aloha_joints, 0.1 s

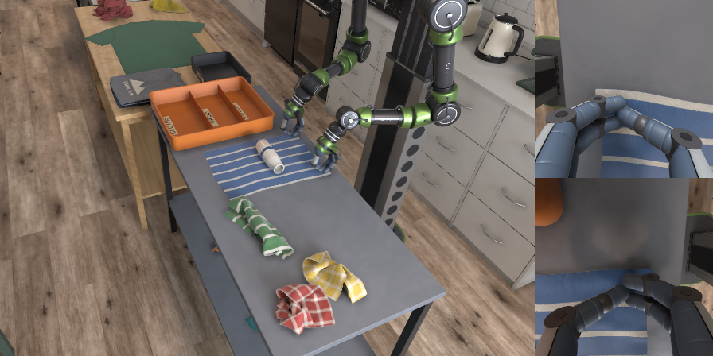R joints -26 -23 112 -20 -54 -148, 358 -119 15, 0 0 -100, -100 -2 0, 0, tips 0 -4 138, 12 7 142, -12 8 141. L joints -21 -24 114 -18 -53 -152, 357 141 16, 0 0 -100, 100 2 0, 0, tips 0 2 137, 12 -7 141, -12 -7 141. Torso joints 737. Base. Camera 1146 1202 1083, -35 -67 -65, -91 42 5
[-0.373, -0.426, 1.981, -0.312, -0.918, -2.644, 0.00, 0.000, 0.002, 0.137, 0.012, -0.007, 0.141, -0.012, -0.007, 0.141, -0.454, -0.398, 1.962, -0.344, -0.946, -2.590, 0.00, 0.000, -0.004, 0.138, 0.012, 0.007, 0.142, -0.012, 0.008, 0.141, 0.737, 0.000, 0.000, 0.000]

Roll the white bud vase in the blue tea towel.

[-0.370, -0.421, 1.979, -0.309, -0.918, -2.649, 0.00, 0.000, 0.004, 0.139, 0.012, -0.007, 0.143, -0.012, -0.007, 0.142, -0.450, -0.393, 1.958, -0.341, -0.945, -2.595, 0.00, 0.000, -0.005, 0.139, 0.012, 0.006, 0.143, -0.012, 0.007, 0.142, 0.737, 0.000, 0.000, 0.000]
